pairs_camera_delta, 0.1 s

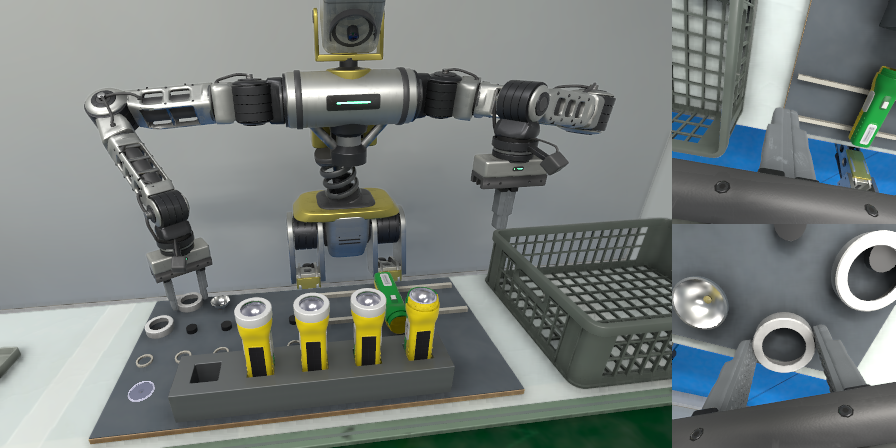R -313 158 808, 2 90 44, -80 28 -53, 51. L 296 -5 685, 2 90 44, -99 7 -9, 0. Base. Camera 520, -2 -90 -44

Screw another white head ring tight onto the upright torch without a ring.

R: position x=+3 y=-10 z=-6 rotation rx=+0.0 ry=-1.3 rz=-0.7 grip=-2 | base forward=+0 left=+0 turn_left=+0.0
